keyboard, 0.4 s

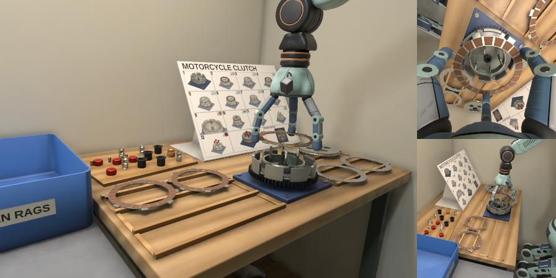R 180 147 639, 0 100 0, -61 1 79, 128, tips 0 -73 147, 62 35 147, -62 35 147. Base. Camera 258, 1 24 97, 100 -4 0

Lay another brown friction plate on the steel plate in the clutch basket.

> d1 f27 w1 x15
